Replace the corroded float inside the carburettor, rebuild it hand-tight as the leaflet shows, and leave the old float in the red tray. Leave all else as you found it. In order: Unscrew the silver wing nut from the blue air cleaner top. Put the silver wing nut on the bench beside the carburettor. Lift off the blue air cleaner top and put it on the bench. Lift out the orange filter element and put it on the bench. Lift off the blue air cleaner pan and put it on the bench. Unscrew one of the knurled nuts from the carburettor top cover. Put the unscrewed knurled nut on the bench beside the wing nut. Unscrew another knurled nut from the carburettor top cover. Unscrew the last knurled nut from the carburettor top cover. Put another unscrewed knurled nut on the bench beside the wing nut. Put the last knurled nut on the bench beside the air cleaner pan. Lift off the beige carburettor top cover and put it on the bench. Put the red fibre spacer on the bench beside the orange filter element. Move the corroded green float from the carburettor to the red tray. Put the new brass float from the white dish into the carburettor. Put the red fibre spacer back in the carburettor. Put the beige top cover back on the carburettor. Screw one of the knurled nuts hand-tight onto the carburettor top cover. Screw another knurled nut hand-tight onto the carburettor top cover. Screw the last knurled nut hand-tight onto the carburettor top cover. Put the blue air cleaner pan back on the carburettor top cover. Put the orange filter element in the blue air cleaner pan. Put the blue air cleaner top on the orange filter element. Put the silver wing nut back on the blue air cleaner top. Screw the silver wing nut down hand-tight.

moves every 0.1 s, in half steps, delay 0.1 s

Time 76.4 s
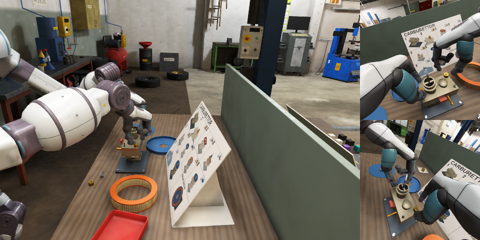C522 R463605463490598515573497568017t521532653i523585655m509554592e381569347 L455605493504595469400503497015t521467653i523417655m509446593e356613579

R492524500t500504500i500495500 L496538504t500496499i500503499m500500499
R492530496t500501500i500499500 L500538508t501491498i501509498m500500497
R498518494t501505500i501495499m500500499 L504516504500500498500t500498500i500502500m500500499
R497508518t500500501i500499500m500500501 L491504484t501495499i501505499m500500499
R500500540t500501500i500498500e519498525 L475500467t501489497i502509497m500500496
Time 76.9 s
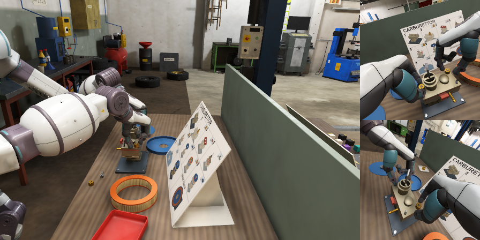C522 R462609463490598515573497568011t522536653i523580655m509554592e380571346 L455610493504595469400503497008t522462653i524423654m509446591e353615580

R527500517t501506498i501493498m500500498 L470502503t500503501i500497501m500500502
R551500470t500501500i499500500m499500500 L480500553t499506502m500500503
R522500439t498506499i500502500 L518502557
R478498443500502498500t493510498m500500501 L555500528i499509499
R442502488t498504499i500502500 L553500468
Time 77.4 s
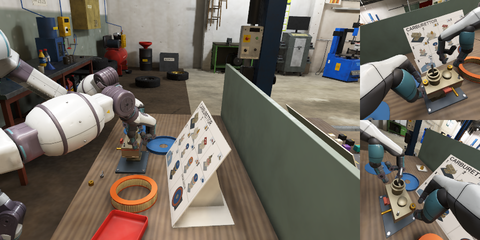C522 R466609460490598515573497568011t522535653i524579654m508554593e381570348 L454610498504595469400504497010t522463653i524419655m509446593e349615584

R445502532t499500500 L519500433i500501500
R482500561t500499500e525504531 L470500441e509512476
R520502563i501490499e540502550 L439504470t511497501
R558498510e531494535 L449506522t513494500
R559500464i500499500 L480504559t508498500i500502499
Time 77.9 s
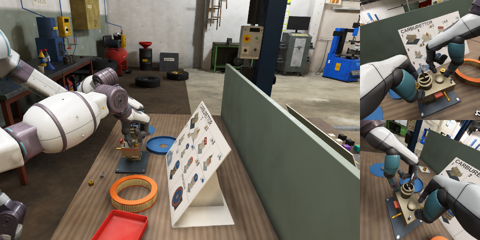C522 R462609468491598515574497567012t522535653i523580655m509554593e381571348 L452610491504595470400504497013t519464653i522416656m509446593e354615578

R521500435 L524502555t502500500i500507498
R476498441t493510499 L555500522t499501500i501511497
R442500490t499503500 L551500470i500503499
R445502534 L519500435i500500501
R484500561 L470500441
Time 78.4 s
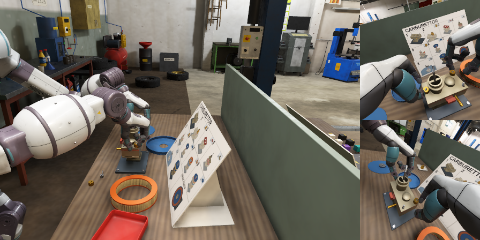C522 R461609458492598515574496567013t521537653i522585656m509554593e377570343 L459610495504595469400503497011t514465653i523421654m509446593e354614581

R520504561i502490499e540502550 L441504470t511496501i500499500
R558498510 L449506522t513493500
R559500464i500499500 L478502559
R520500437 L524500555t501500500i500507499
R474500443t493510498 L557500524t498501500i500511498
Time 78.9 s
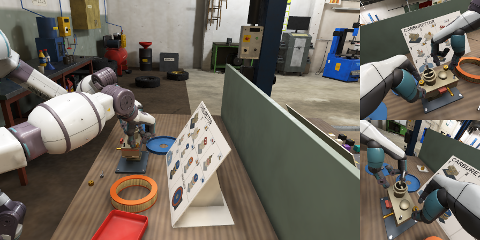C522 R468609462491598515574497567015t524531654i524579655m509554593e382570349 L451610497505595469400504497012t524462653i523415656m509446593e350616582

R440502490t499503499 L551500470i500504499e541490468
R445500534 L519500435i500500501e538500455
R484498561t501499500 L470500443i500499500e507510474
R520502563i502490498 L439504470t511497501i500499500
R558498510 L447504520t513494501
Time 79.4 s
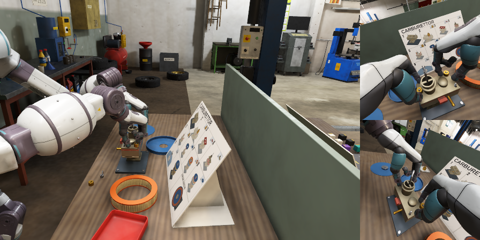C522 R460609466491598515574496567011t521537653i523581655m509554593e379571345 L455610490504595469400503498012t515466653i523421655m509446593e355614578

R557502464i500499500 L478502557t506498500
R520502437t496505499e481488467 L526502553t502500500i500507499
R474500443t493510498 L557502524t499501500i500512498
R442500488t499503500 L551500472i500504499
R445500534 L517498435i500500499
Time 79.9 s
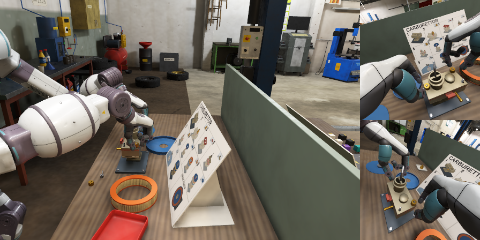C522 R463609458491598515574497567010t521536653i523579655m509554593e379569344 L458610498504595469400503497009t522463653i523422655m509446593e352614583

R482500561 L470500441i500498500
R518504563 L441504470t511496501e478514501
R558500510 L449504524t513493500i500499501e460506536
R559500466 L478502559
R520502437 L524504553t502495499i501509498m500500498
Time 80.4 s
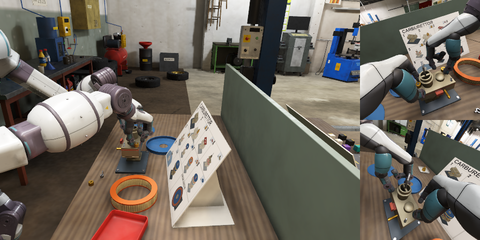C522 R465609466490598515574497568018t528529655i523580655m509554593e382571350 L451610493505595469400504497014t522463653i523412656m509446593e352615580

R474500443t493510498 L557502522t499491498i501517496m500501496
R442502488t498503499e469496463 L551498470t498502501i500501500m500500501
R445502534t500501500e494500494 L517498435m500500502
R484498561t501499500i500499500 L470500441t503506501
R518502563i502491498 L437506467t509505502
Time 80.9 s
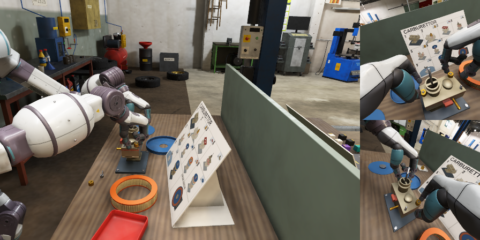C522 R460609462491598515574496567013t521537653i522587656m509554593e378569343 L459609493504595470400503497005t504459650i523420655m509446593e356613579

R556496510 L439506512t516507504
R558500460i500499500 L476500553t514504502
R521502435t496504499 L526502553t508501501i500507499
R476500443t492509498 L557502524t501499500i500511498
R440500492t498503499 L551500472t497498499i500504499e543490468
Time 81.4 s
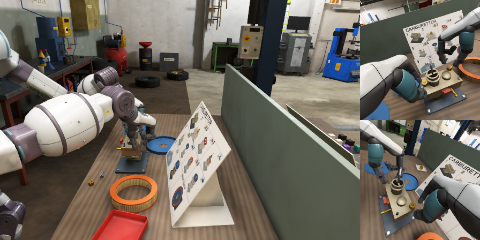C522 R466609459491598515574497567011t522535653i523580655m509554593e381570347 L454610498504595469400504497013t525466654i523419655m509446593e350615583

R445500534t500501500e494500494 L516498437t497498499i500500499e538500457
R482500561 L470500441i500499500e507512474
R520502561 L441504470t511493500
R558500510i501495499 L449504526t509492500
R559502466i500499499 L477500563t502498500
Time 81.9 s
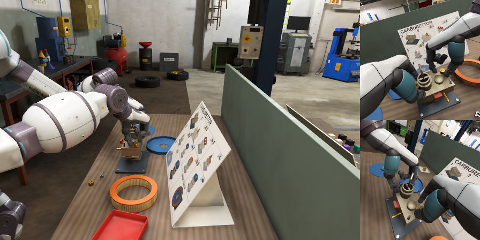C522 R463609467491598515574497567012t522535654i523580655m509554593e381571348 L452610490505595469400504497014t521464653i522414656m509446593e354615578

R520500439 L524500555i501507499
R474500443t494510498i500501500 L557500522t498501500i500511498
R440502488t499503499 L553500466i500503500
R445502532e494502494 L519500431
R484500561t500499500e525502531 L470502451i500499500
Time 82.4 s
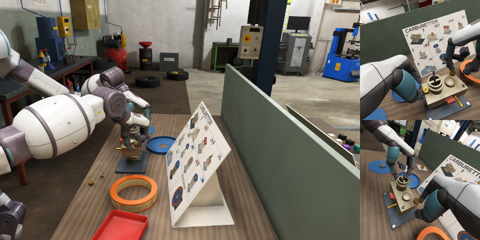C522 R461608458492599515574496567012t521537653i522585656m509554593e377570343 L459610495504595469400503497012t513466653i523421655m509446593e354614581

R519502565i502490499 L440504488t511496501
R556498512i500494499 L449502530t514492500
R557500466t501500500i500499500 L480500547t507497500
R520502437t497505499 L526502541t502500500i500508499e497484524
R474502443t495509498i500501500 L557502516t498501500i500510498
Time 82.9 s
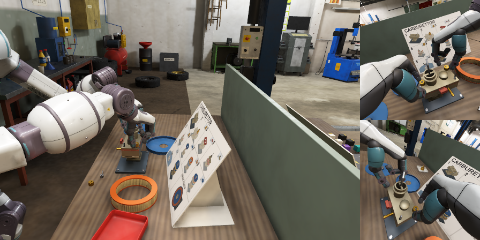C522 R468608462491598515574497567014t523532654i523579655m509554593e382570349 L451610497505595469400504497011t524462653i523416655m509446593e350615582

R444500492t499503500 L547500470i500503499
R447500536t500501500 L510500436t499501500i500499500
R480498551t501500500 L480500449
R506502538i501491499 L467504479t511496501
R526498503t500499500e516492513 L480502509t511493500
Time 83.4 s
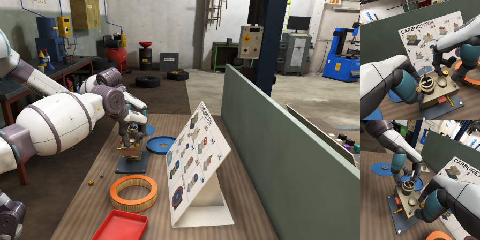C522 R459609465491598515574496567010t521537653i523582655m509554593e379571345 L456610490504595469400503498014t518467653i523420655m509446593e356614578

R517500487i500499500 L495500518t503498500
R507502486 L503500514t501500500
Lt498501500
hold
hold
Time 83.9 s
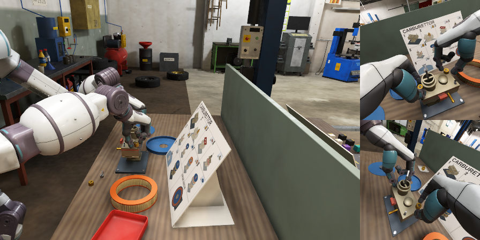C522 R462609463491598515574497567010t521536653i523580655m509554593e380570346 L455610493504595469400504497010t522464653i523420655m509446593e353615580

R500500500
hold
hold
R494500504 L489500484
R490500510500498500500 L477502475
R493500524 L472502511
